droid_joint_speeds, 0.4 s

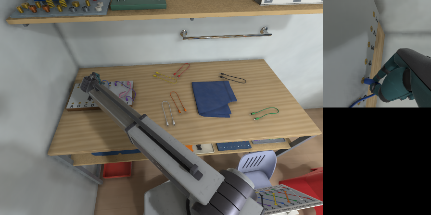R joints -41 83 283 -43 -41 -2, 794 500 892, 54 -44 -72, 64 77 1, 0, tips 14 43 122, 16 58 122, 6 36 82, -8 28 65, -17 31 57. Torso joints 635. Base. Head -5 53. Camera 27 166 1606, 60 -5 -80, -8 -100 0

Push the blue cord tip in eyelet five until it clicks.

[0.00, -0.01, 0.002, -0.01, 0.01, 0.01, 1.00, 0.000, 0.000, 0.000, 0.000, 0.000, 0.000, 0.002, 0.002, -0.004, 0.000, 0.000, 0.000, 0.000, 0.000, 0.000, 0.000, 0.000, 0.000, 0.000, 0.00, 0.00]
